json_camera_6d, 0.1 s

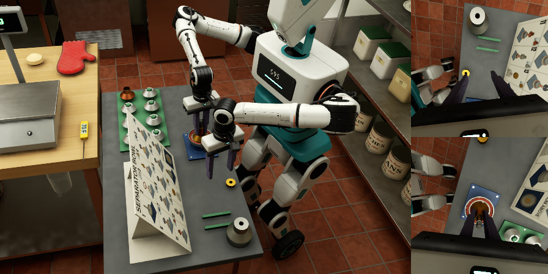R -19 -26 1426, -3 71 70, -91 27 -31, 23. L 48 112 1216, -4 71 70, -88 31 -37, 68. Base. Camera 1953, 4 -71 -70
{"right": {"position": [-0.019, -0.026, 1.426], "rotation": [0.412, 0.653, -0.636, -0.911, 0.269, -0.314], "gripper": 0.023}, "left": {"position": [0.048, 0.112, 1.216], "rotation": [0.481, 0.626, -0.613, -0.876, 0.313, -0.367], "gripper": 0.068}, "base": [0.000, 0.000, 0.000]}

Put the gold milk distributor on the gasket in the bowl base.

{"right": {"position": [-0.019, -0.026, 1.426], "rotation": [0.411, 0.653, -0.636, -0.911, 0.268, -0.314], "gripper": 0.046}, "left": {"position": [0.048, 0.111, 1.216], "rotation": [0.481, 0.626, -0.613, -0.876, 0.313, -0.367], "gripper": 0.068}, "base": [0.000, 0.000, 0.000]}
